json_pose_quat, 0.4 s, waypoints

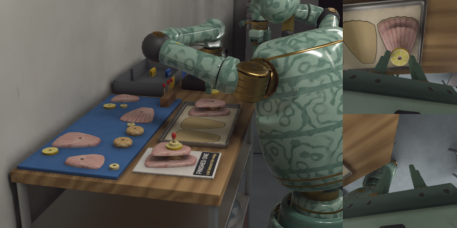R 450 -301 147, 0 0 -100, 20 -98 0, 44. L 428 32 94, 0 0 -100, 20 -98 0, 46. Base. Camera -657 1432 601, 64 -70 -32, -74 -67 -1
{"right": {"position": [0.450, -0.301, 0.147], "rotation": [0.001, -0.995, -0.099, 0.000], "gripper": 0.044}, "left": {"position": [0.428, 0.032, 0.094], "rotation": [0.000, 0.995, 0.103, 0.001], "gripper": 0.046}, "base": [0.000, 0.000, 0.000]}

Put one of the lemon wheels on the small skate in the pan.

{"right": {"position": [0.451, -0.301, 0.146]}, "left": {"position": [0.428, 0.032, 0.072], "rotation": [-0.001, 0.995, 0.103, 0.000], "gripper": 0.045}}
